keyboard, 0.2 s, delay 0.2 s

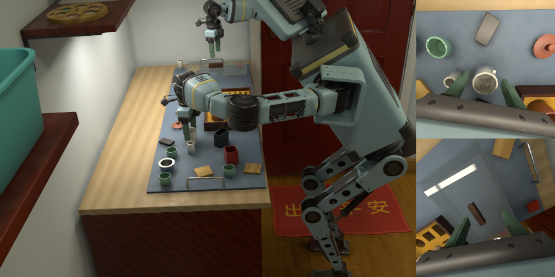R -21 775 2092, 0 100 1, 35 -1 94, 72. L -130 868 1499, 0 100 0, 27 0 96, 71. Base. Camera 931, -4 52 86, 100 7 0

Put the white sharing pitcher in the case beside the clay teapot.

-
